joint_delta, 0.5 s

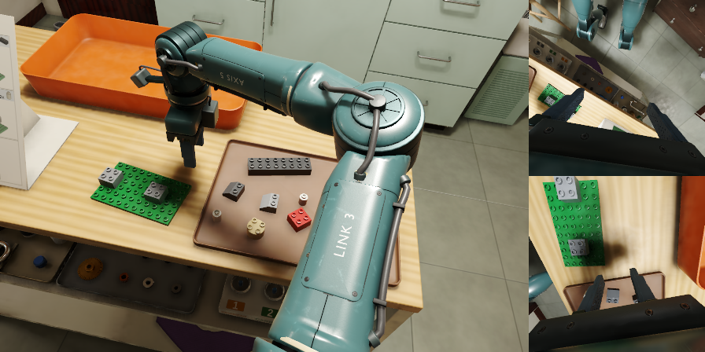R joints 109 34 -113 81 -72 81 -28, 536 -199 77, 0 1 -100, 94 -33 0, 45. L joints 121 39 -88 117 121 -98 81, 332 119 217, 0 0 -100, 0 100 0, 110. Torso joints 269. Base. Camera 57 -202 589, 61 -17 -78, -19 -98 7

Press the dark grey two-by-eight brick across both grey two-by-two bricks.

R507639497487467535274500 L500500500500499500500500 B500500500
